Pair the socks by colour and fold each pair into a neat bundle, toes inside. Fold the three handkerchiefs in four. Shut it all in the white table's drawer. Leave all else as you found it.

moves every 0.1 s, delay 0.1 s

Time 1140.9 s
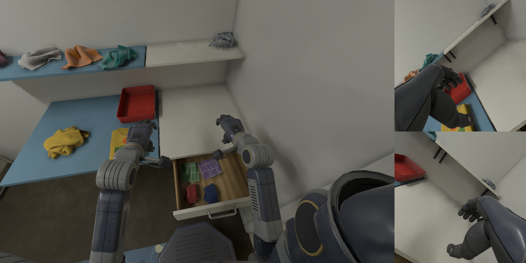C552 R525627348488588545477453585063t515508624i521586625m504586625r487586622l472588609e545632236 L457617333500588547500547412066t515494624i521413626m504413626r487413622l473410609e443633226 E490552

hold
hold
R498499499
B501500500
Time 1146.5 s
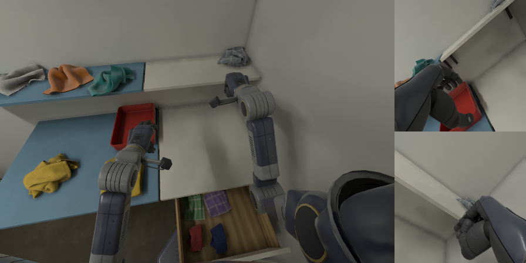C553 R528590378496584555493445583000t521545580i517548625m506543574r490541566l478538560e553625284 L457616336501588547499547412066t515494624i521413626m504413626r487413622l473410609e441631228 E490552

R502481531503506500500
R502487533502506499500
R501492535501506500500
R501494537501506500500
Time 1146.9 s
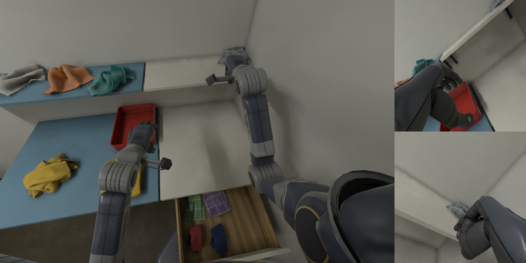C553 R530583393500582557500443582000t521545580i517548625m506543574r490540566l478538560e553617297 L457616336501588547499547412066t515494624i521413626m504413626r487413622l473410609e441631228 E490552

R500495538501506500500
R500497539501506500500e498479522
R500498540501506500500
R501499539500505500500
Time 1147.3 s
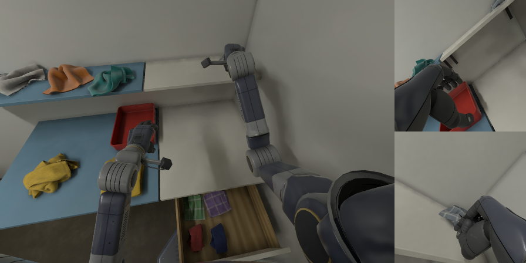C553 R531581409505582557507443582000t521545580i517548625m506543574r490541566l478538560e551609307 L457616336501588547499547412066t515494624i521413626m504413626r487413622l473410609e441631228 E490552

R500500538500505500500
R500504538501505499500
R499508536501504499500
R499511533501504500500
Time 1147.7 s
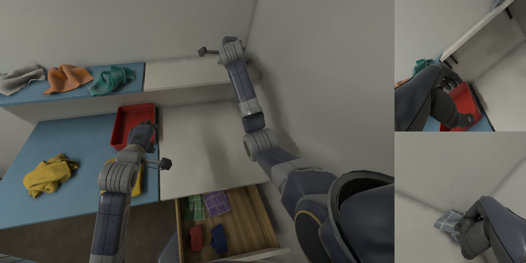C553 R532582429510582556514443581000t521545580i517548625m506543574r490540566l478538560e548598316 L457616336501588547499547412066t515494624i521413626m504413626r487413622l473410609e441631228 E490552

R500512530501504500500
R500511523
R499508516501501500500
R499504507501501500500
